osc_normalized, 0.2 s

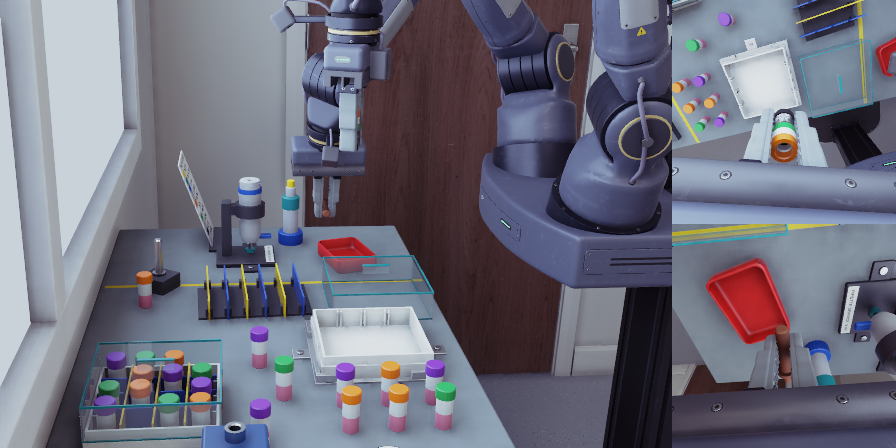R 459 0 94, 0 -26 -97, 100 0 0, 10. L 458 260 271, -1 0 -100, -34 -94 1, 18. Base. Camera 608 1309 528, -12 -94 -33, -99 12 3

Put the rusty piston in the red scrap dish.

[-0.058, 0.020, -0.036, 0.000, 0.000, 0.000, 1.00, 0.000, 0.000, 0.000, 0.000, 0.000, 0.000, 1.00, 0.000, 0.000, 0.000]
